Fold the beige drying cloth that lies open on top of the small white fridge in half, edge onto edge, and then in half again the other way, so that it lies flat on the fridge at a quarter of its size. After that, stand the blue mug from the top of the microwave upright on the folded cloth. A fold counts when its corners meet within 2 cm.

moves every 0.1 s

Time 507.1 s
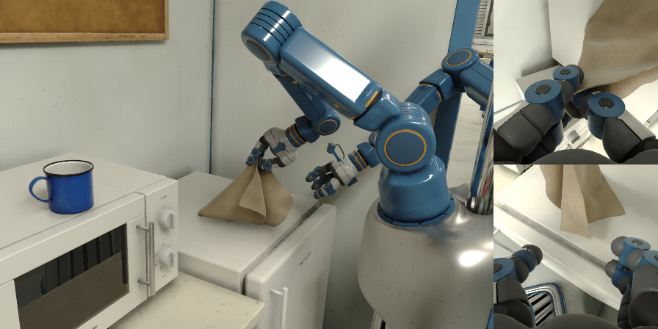C518 R554611548421562499499500600070t500453616i515546617m485545617e652527570 L510592540427564523561577480000t500504616i521499616m484490620e511507484

hold
hold
hold
hold
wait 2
R499500501500498500500t500504500i500496500m500496500
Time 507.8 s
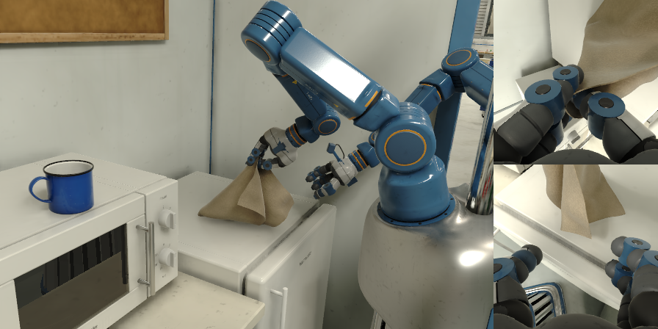C518 R554611548421562499499500600070t500453616i515546617m485545617e652527570 L510592540427564523561577480000t500504616i521499616m484490620e511507484

R498500502500497500500t500505500i500495500m500495500
R496500504500495500500t500505500
R494500506500493500500t500505500i500495500m500495500
R492501507500491500500t500503500i500498500m500498500
R491502507500489500500t500508499i500494499m500494499
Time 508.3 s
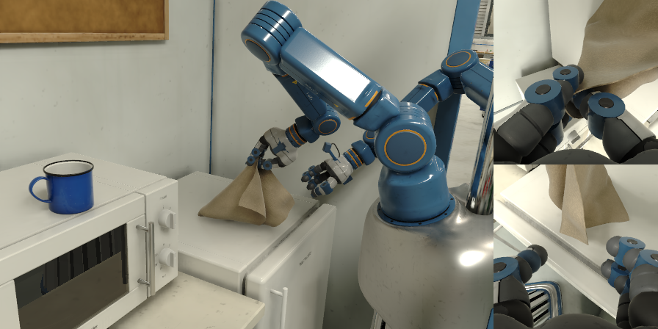C518 R552611550422562490488500599059t500459616i515540618m485540618e652529570 L510592540427564523561577480000t500504616i521499616m484490620e511507484

R491503507500488500500t500502500i500498500m500498500
R491504505500488500500t500507499i500494499m500494499
R491505503500489500500t500498500i499500500m500500501
R490505501500489500500i500501500m500501500
R490505500500491500500
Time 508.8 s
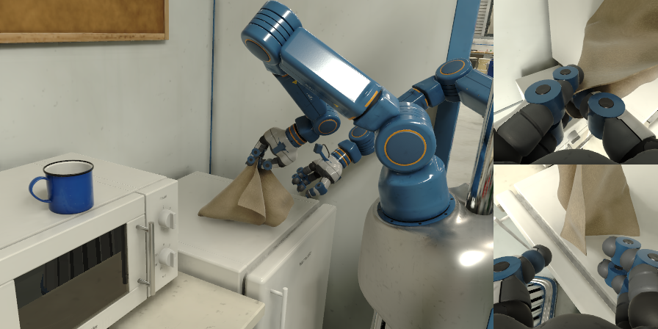C518 R546614552426562473466500594052t500462616i515537617m485537617e649535571 L510592540427564523561577480000t500504616i521499616m484490620e511507484

R490505498500495500500
R489506497
R488508497
R488509496
R489510495
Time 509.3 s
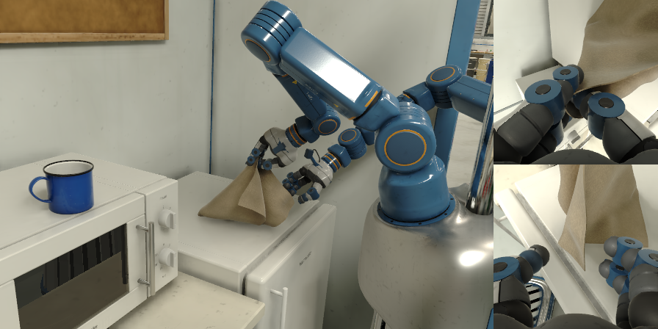C518 R540618551427562470462500593055t500460616i515538617m485538617e643540571 L510592540427564523561577480000t500504616i521499616m484490620e511507484

R490510495
R491508496
R494506496
R496503497
R498501499
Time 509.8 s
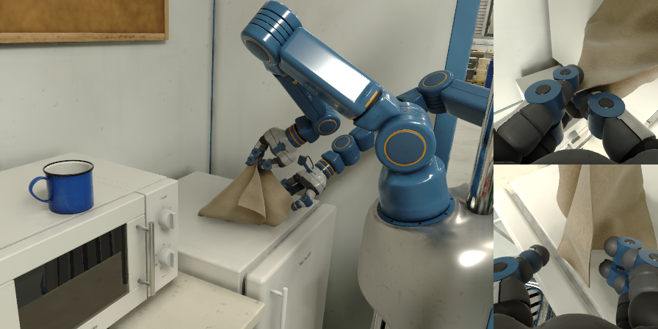C518 R536622549427562470462500593055t500460616i515538617m485538617e638543570 L510592540427564523561577480000t500504616i521499616m484490620e511507484

hold
R501500500500499500500
hold
hold
Rt500502500i500498500m500497500
Rt500505500i500495500m500495500
